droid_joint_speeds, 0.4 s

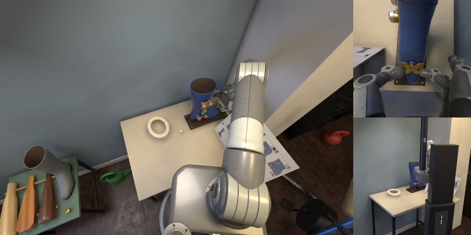R joints 8 76 -15 61 -118 -81 140, 673 -72 104, -18 41 -90, 89 45 3, 31, tips 0 -29 157, 30 97 176, 0 26 159, -30 96 176. Torso joints 892. Base. Head 5 59. Camera 7 162 1005, 52 5 -86, 9 -100 0

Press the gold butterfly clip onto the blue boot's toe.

[0.02, -0.03, -0.01, -0.01, 0.00, -0.05, 0.02, 0.90, 0.000, 0.000, 0.000, 0.000, 0.000, 0.000, 0.000, 0.000, 0.000, 0.000, 0.000, 0.000, 0.001, 0.000, 0.000, 0.003, 0.00, 0.00]
